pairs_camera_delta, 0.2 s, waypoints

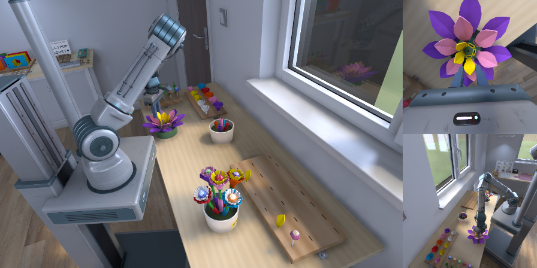R -220 -100 1224, 5 81 59, -30 57 -76, 26. Base. Camera 704, -9 -80 -59

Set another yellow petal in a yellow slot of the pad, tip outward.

position x=+1 y=+3 z=+2 grip=-1 | base forward=+0 left=+0 turn_left=+0.0
